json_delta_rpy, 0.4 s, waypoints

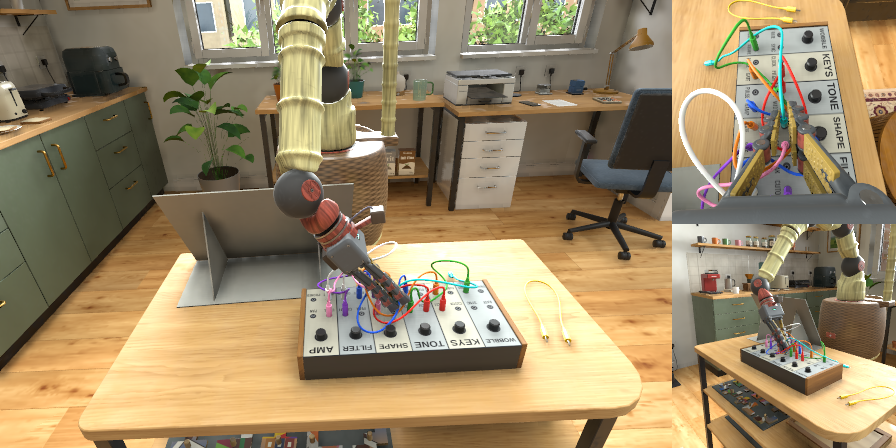R 635 107 101, 0 60 -80, 100 -1 0, 11. Base. Camera 1210 -8 576, -88 1 -48, 3 100 -4

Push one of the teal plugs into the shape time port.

{"arm": {"position": {"x": -1.2, "y": 1.4, "z": 0.5}, "rotation": {"roll": -11.4, "pitch": 0.5, "yaw": 0.4}, "grip": 0.05}, "base": {"forward": 0.0, "left": 0.1, "turn_left": 0.0}}
